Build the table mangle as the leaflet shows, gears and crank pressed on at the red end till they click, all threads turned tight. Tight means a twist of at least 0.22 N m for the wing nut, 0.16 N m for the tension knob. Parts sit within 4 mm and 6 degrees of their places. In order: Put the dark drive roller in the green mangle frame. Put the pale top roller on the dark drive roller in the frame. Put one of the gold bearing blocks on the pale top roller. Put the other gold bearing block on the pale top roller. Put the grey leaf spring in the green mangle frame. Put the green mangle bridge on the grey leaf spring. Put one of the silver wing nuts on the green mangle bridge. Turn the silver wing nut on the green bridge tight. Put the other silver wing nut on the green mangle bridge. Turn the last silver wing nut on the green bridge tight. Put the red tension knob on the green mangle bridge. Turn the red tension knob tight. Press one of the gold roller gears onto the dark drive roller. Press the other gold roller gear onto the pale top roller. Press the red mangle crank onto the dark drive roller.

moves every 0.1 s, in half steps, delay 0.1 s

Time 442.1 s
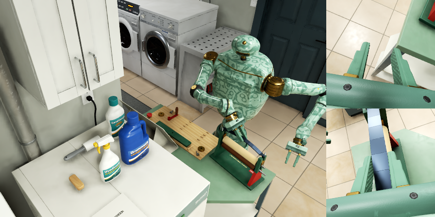C538 R616765515546567442422499438024e556747609 L691810509458564435416500554035e751728585

R499510502
R499510502
R499510502
R499508502
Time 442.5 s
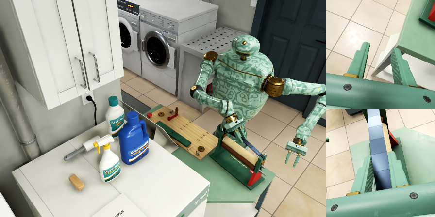C538 R615768515546567442422500438024e556749609 L691810509458564436416500554035e751728585

R499504502
R499500502500500500500
hold
hold
hold
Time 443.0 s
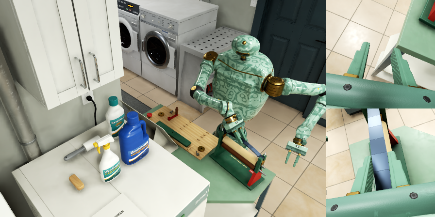C538 R615769516546567442422500438024e556749609 L691810509458564435416500554035e751728585

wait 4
R502506501
R502514501
R501522503
R499524502
R499518502
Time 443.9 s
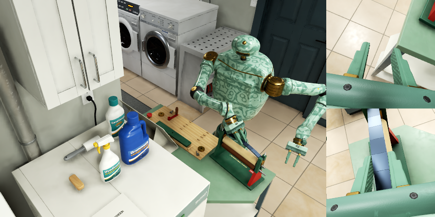C538 R616772516546567442422500438024e557752610 L691810509458564436416500554035e751728585

R499510502
hold
hold
hold
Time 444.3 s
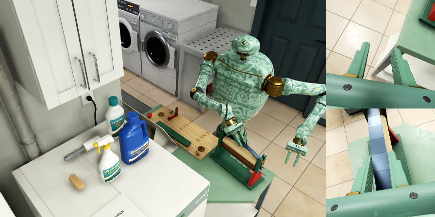C538 R616774516546567441422500438024e557753611 L691810509458564435416500554035e751728585

R500502500502500501512
hold
hold
hold
R501496503
